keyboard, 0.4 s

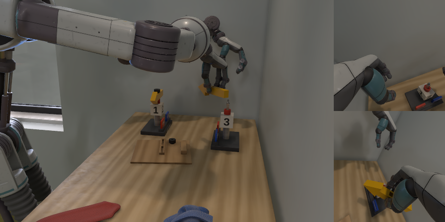R 197 287 1285, -1 100 1, 87 0 49, 19, tips 21 37 152, 34 77 154, 8 77 154. L 317 241 1513, -8 93 -36, -98 0 21, 41, tips 21 -28 153, 30 -88 154, 6 -89 154. Base. Camera 549, 0 29 96, 100 0 0

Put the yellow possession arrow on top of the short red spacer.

R> d49 f2 w29 e28 x14
